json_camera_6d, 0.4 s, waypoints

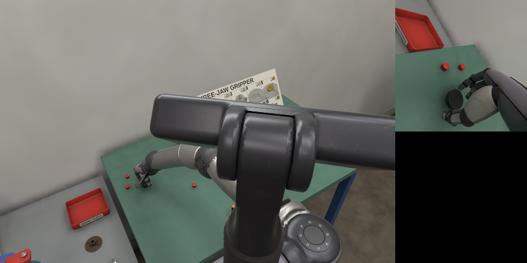R -207 197 1101, 6 77 64, -71 -42 57, 30, tips 13 10 104, 13 69 105, 5 36 63, -8 34 55. Base. Camera 1721, -5 -77 -64
{"arm": {"position": [-0.207, 0.197, 1.101], "rotation": [-0.703, 0.486, -0.520, -0.709, -0.420, 0.566], "gripper": 0.030, "thumb": [0.013, 0.010, 0.104], "index": [0.013, 0.069, 0.105], "middle": [0.005, 0.036, 0.063], "ring": [-0.008, 0.034, 0.055]}, "base": [0.000, 0.000, 0.000]}

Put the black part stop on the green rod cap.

{"arm": {"position": [-0.207, 0.199, 1.102], "rotation": [-0.702, 0.486, -0.520, -0.709, -0.421, 0.565], "gripper": 0.022, "thumb": [0.013, 0.016, 0.104], "index": [0.013, 0.064, 0.105], "middle": [0.005, 0.036, 0.062], "ring": [-0.008, 0.034, 0.055]}, "base": [0.000, 0.000, 0.000]}
